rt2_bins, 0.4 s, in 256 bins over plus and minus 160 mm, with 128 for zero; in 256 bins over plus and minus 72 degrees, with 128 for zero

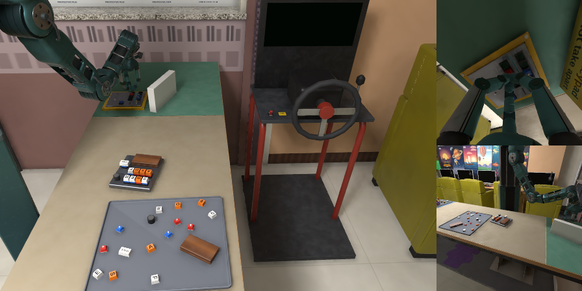R 450 330 855, 0 0 -100, -10 -100 0, 0, tips 0 -6 153, 6 3 153, -7 4 153. Base. Camera -61 -949 1495, 50 64 -58, 79 -62 1

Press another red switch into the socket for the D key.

0 128 127 129 128 128 128 254 128 131 126 124 126 125 131 126 125 128 128 128
